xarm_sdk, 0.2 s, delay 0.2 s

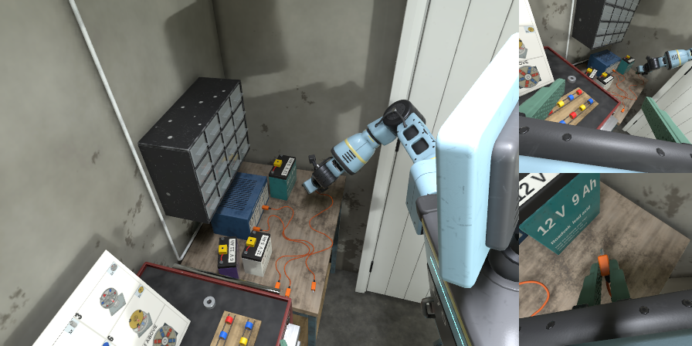R 322 -697 91, 18 -58 -80, -84 -51 19, 13. L 481 86 414, 23 -93 -28, -96 -27 12, 110. Base. Camera 397 331 1077, 10 -75 -66, -99 -5 -9
right.set_servo_cartesian([322.5, -697.0, 90.7, 166.7, -35.1, -50.7])
right.set_gripper_position(100)
left.set_servo_cartesian([480.5, 86.5, 414.1, 156.6, -72.2, -51.9])
left.set_gripper_position(850)
base.move(0.0, 0.0, 0.0)

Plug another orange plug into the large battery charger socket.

right.set_servo_cartesian([380.3, -673.7, 104.2, 159.7, -34.0, -30.3])
right.set_gripper_position(0)
left.set_servo_cartesian([480.6, 86.5, 414.0, 156.6, -72.2, -51.9])
